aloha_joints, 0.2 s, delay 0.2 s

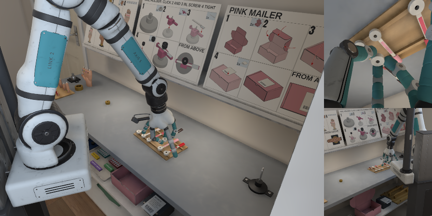R joints -17 13 134 -3 23 -2, 458 117 65, 17 3 -98, 91 37 17, 17, tips 0 -17 145, 100 -32 140, 10 13 146, -10 13 146, -100 -32 140. Torso joints 607. Base. Camera 203 -615 654, 27 82 -50, 95 -31 1
[-0.296, 0.222, 2.341, -0.050, 0.401, -0.041, 0.11, 0.000, -0.017, 0.145, 0.100, -0.032, 0.140, 0.010, 0.013, 0.146, -0.010, 0.013, 0.146, -0.100, -0.032, 0.140, 0.607, 0.000, 0.000, 0.000]

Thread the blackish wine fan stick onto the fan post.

[-0.114, 0.183, 2.301, -0.093, 0.316, -0.184, 0.01, 0.000, -0.009, 0.141, 0.094, -0.030, 0.143, 0.004, 0.006, 0.142, -0.004, 0.006, 0.142, -0.094, -0.030, 0.143, 0.607, 0.000, 0.000, 0.000]
